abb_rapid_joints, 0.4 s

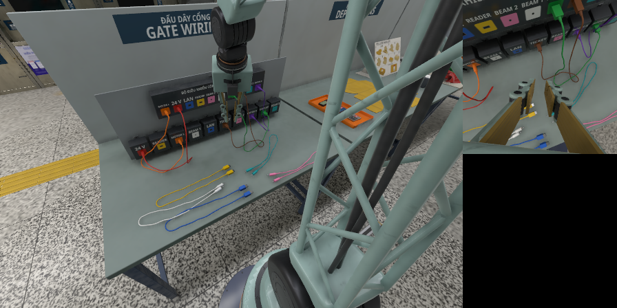R joints 10 7 129 -11 26 25, 605 -134 234, 28 -14 -95, -44 -90 0, 25. Torso joints 18. Base. Head -29 44. Camera 52 170 630, 62 -35 -70, -48 -88 0
MoveAbsJ [10.2,7.5,128.8,-11.4,26.5,25.5], vmax, fine, tool0;
g_MoveTo 24.8;
Set_torso [17.6];
Set_base [0.0,0.0,0.0];
Set_head [-28.9,44.5];

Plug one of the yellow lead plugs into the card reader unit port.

MoveAbsJ [3.4,8.1,132.9,-25.0,27.8,61.4], vmax, fine, tool0;
Set_base [0.1,0.0,0.0];
